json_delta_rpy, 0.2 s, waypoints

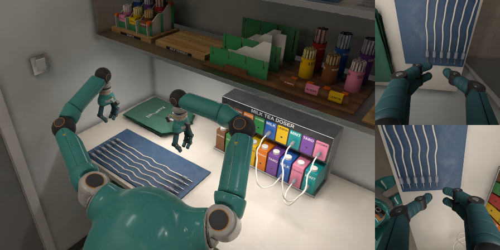R 467 42 186, -1 -7 -100, 94 -34 1, 20, tips 0 -19 145, 12 18 147, -12 18 147. L 566 462 187, 5 5 -100, -94 34 -3, 20, tips 0 19 145, 12 -18 146, -12 -18 147. Base. Camera -611 -362 1060, 79 28 -55, 33 -94 0

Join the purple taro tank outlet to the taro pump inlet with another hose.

{"right": {"position": {"x": 0.2, "y": -2.7, "z": 0.6}, "rotation": {"roll": 0.5, "pitch": -0.3, "yaw": 0.8}, "thumb": {"thumb_x": 0.0, "thumb_y": -0.5, "thumb_z": -0.1}, "index": {"index_x": 0.0, "index_y": 0.2, "index_z": -0.2}, "middle": {"middle_x": 0.0, "middle_y": -0.1, "middle_z": 0.1}}, "left": {"position": {"x": 0.6, "y": -2.9, "z": 1.0}, "rotation": {"roll": 0.3, "pitch": 0.0, "yaw": -0.2}, "index": {"index_x": 0.0, "index_y": -0.5, "index_z": 0.1}, "middle": {"middle_x": 0.0, "middle_y": 0.3, "middle_z": -0.1}}, "base": {"forward": 0.3, "left": -1.2, "turn_left": -0.1}}
